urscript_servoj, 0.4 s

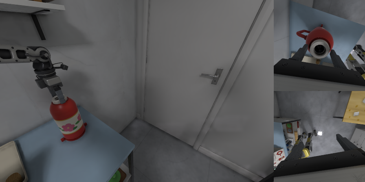R joints -7 129 33 82 -51 113 -165, 345 -397 530, 0 0 -100, 0 -100 0, 110. L joints -32 118 16 78 -62 77 -22, 423 520 269, 0 0 -100, -31 -95 0, 76. Torso joints 468. Base. Head 16 31. Camera 126 25 564, 82 24 -52, 28 -96 0
servoj([-0.1210, 2.2451, 0.5733, 1.4397, -0.8957, 1.9792, -2.8837]) # right
rq_move(0) # right
servoj([-0.5658, 2.0563, 0.2733, 1.3539, -1.0867, 1.3498, -0.3832]) # left
rq_move(78) # left
set_torso([0.468])
set_base([0.000, 0.000, 0.0000])
set_head([0.2837, 0.5420])

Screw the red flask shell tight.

servoj([-0.1210, 2.2455, 0.5735, 1.4374, -0.8956, 1.9805, -2.8850]) # right
servoj([-0.5301, 2.1201, 0.1598, 1.3562, -0.9929, 1.2899, 0.4884]) # left
set_base([0.000, 0.000, 0.0001])
